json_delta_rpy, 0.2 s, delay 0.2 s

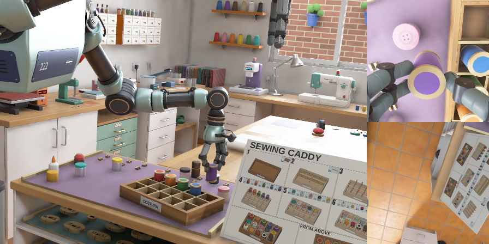R 624 3 1413, 0 0 -100, 0 100 0, 126, tips 0 -75 146, 12 74 147, -12 74 147. L 476 464 969, 0 1 -100, -58 -81 -1, 30, tips 0 24 145, 12 -23 146, -12 -22 147. Base. Camera 581 -1020 1436, -14 97 -21, 98 16 7

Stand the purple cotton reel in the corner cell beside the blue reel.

{"left": {"position": {"x": 0.7, "y": -30.1, "z": -4.8}, "rotation": {"roll": 0.0, "pitch": -0.2, "yaw": -0.3}, "grip": 0.12}}
